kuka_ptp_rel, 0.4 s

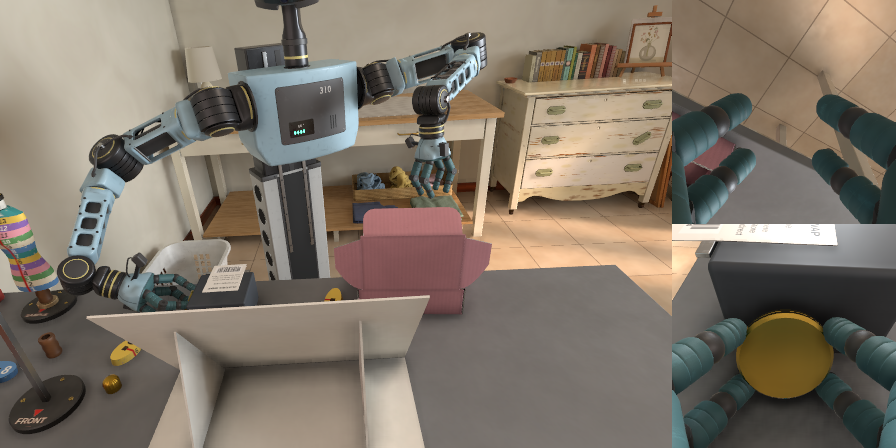R joints 118 127 -145 86 140 -77 -29, 252 -434 792, 42 80 -44, 89 -46 1, 40, tips 19 -28 130, 19 29 131, -19 27 131, -19 -26 131. L joints 122 62 -124 137 89 -74 -18, 358 199 921, 11 0 -99, 0 100 0, 35, tips 18 25 131, 19 -26 131, -19 -25 131, -19 26 131. Torso joints 658. Base. Camera 1027 -490 1332, -76 45 -47, 53 84 -6

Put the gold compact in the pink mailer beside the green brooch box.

R: PTP_REL {A1 -13.68, A2 4.27, A3 16.38, A4 14.53, A5 -12.68, A6 8.32, A7 3.27}
R: GRIP(25.7)
L: GRIP(34.9)
